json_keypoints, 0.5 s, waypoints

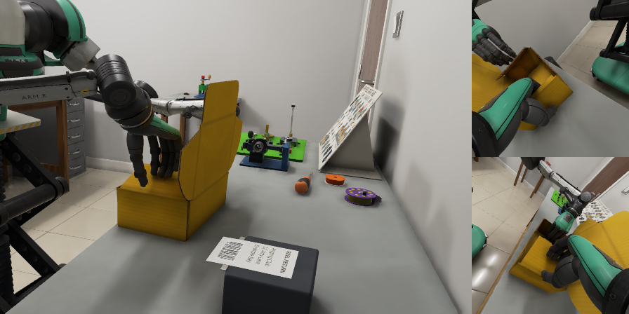R 509 -107 112, 2 12 -99, 8 99 13, 31, tips 15 24 124, 21 72 125, 4 70 125, -13 70 122, -27 72 110. L 525 91 22, 1 -5 -100, 27 96 -4, 2, tips 18 -43 120, 19 -61 125, 4 -59 124, -12 -56 121, -28 -58 109. Base. Camera 818 -753 344, -21 94 -26, 97 24 8
{"right": {"points": [506.6, -121.9, 230.7, 506.8, -132.4, 108.5, 510.7, -81.7, 114.9], "thumb": [15.2, 24.4, 124.1], "index": [21.0, 71.6, 125.3], "middle": [4.1, 69.8, 125.1], "ring": [-12.7, 70.4, 121.7], "little": [-27.3, 72.2, 109.6]}, "left": {"points": [523.7, 96.1, 142.3, 527.9, 101.2, 22.0, 522.0, 80.1, 22.9], "thumb": [17.6, -42.8, 120.5], "index": [18.5, -60.8, 125.1], "middle": [4.1, -58.7, 123.6], "ring": [-12.1, -56.0, 120.8], "little": [-27.6, -58.4, 109.2]}, "base": [0.0, 0.0, 0.000]}

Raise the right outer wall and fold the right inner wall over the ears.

{"right": {"points": [508.4, -130.8, 226.8, 507.7, -148.7, 103.1, 513.0, -80.1, 112.7], "thumb": [15.1, 14.9, 124.1], "index": [21.0, 86.5, 124.8], "middle": [4.1, 78.4, 125.1], "ring": [-12.7, 78.7, 121.8], "little": [-27.2, 80.8, 109.7]}, "left": {"points": [524.4, 96.4, 127.1, 527.0, 101.8, 6.8, 521.8, 82.6, 7.5], "thumb": [19.5, -67.5, 107.5], "index": [19.6, -39.7, 116.8], "middle": [4.5, -50.9, 120.6], "ring": [-11.8, -54.2, 119.8]}}
